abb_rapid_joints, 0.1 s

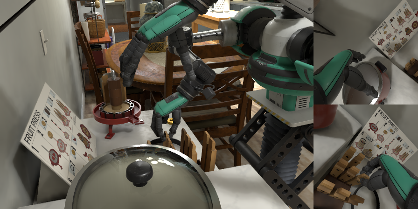R joints 90 11 -95 100 44 -86 92, 473 91 158, 8 0 -100, 100 0 8, 7, tips 15 34 125, 24 55 126, 7 56 126, -10 40 66, -21 39 59. L joints 114 62 -79 87 92 -83 12, 537 312 429, -1 -1 -100, -97 26 0, 96, tips 15 12 123, 21 -106 124, 4 -106 125, -13 -107 122, -28 -104 102. Torso joints 314. Base. Camera 649 781 591, -20 -89 -42, -97 23 -3
T_ROB_R: MoveAbsJ [89.6,11.4,-94.8,100.1,43.9,-85.7,92.4], vmax, fine, tool0;
T_ROB_R: g_MoveTo 6.9;
T_ROB_R: Set_thumb [14.9,33.8,124.8];
T_ROB_R: Set_index [24.0,55.5,125.9];
T_ROB_R: Set_middle [6.5,56.0,125.5];
T_ROB_R: Set_ring [-9.8,40.0,65.5];
T_ROB_R: Set_little [-21.4,39.2,59.5];
T_ROB_L: MoveAbsJ [114.3,61.8,-79.4,86.9,91.8,-83.2,11.9], vmax, fine, tool0;
T_ROB_L: g_MoveTo 96.0;
T_ROB_L: Set_thumb [15.1,12.0,123.1];
T_ROB_L: Set_index [21.1,-105.7,124.2];
T_ROB_L: Set_middle [4.0,-106.2,125.3];
T_ROB_L: Set_ring [-12.5,-106.9,121.5];
T_ROB_L: Set_little [-28.1,-104.4,102.2];
Set_torso [314.3];
Set_base [0.0,0.0,0.0];

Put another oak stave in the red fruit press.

T_ROB_R: MoveAbsJ [89.8,11.5,-94.6,100.3,44.1,-85.9,92.4], vmax, fine, tool0;
T_ROB_R: g_MoveTo 0.0;
T_ROB_R: Set_thumb [17.3,54.9,116.7];
T_ROB_R: Set_index [22.0,47.0,121.8];
T_ROB_R: Set_middle [5.5,48.9,121.5];
T_ROB_R: Set_ring [-9.8,40.4,63.1];
T_ROB_R: Set_little [-21.4,39.2,57.6];
Set_base [0.0,-0.1,0.0];
